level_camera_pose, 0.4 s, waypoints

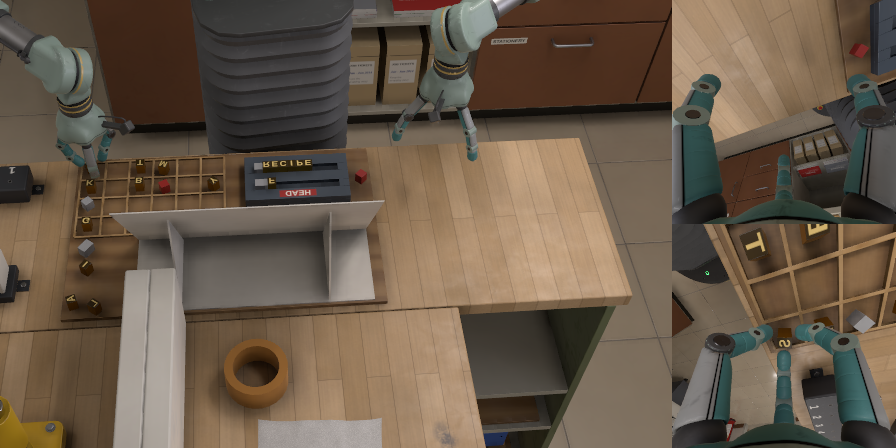R -440 1327 1191, 0 100 0, -65 0 -76, 31, tips 0 -23 147, 20 11 147, -20 12 147. L 224 1224 1195, 0 100 0, -98 0 -19, 142, tips 0 82 147, 71 -41 147, -71 -41 147. Base. Camera 2214, 2 78 62, 100 -2 0
R390832548500600500435500424031t500500500i500500500m500500500 L556806549500600500402500481142t500500500i500500500m500500500 B500500500

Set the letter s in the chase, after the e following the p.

R390833548500600500435500424024t500506500i495498500m504498500
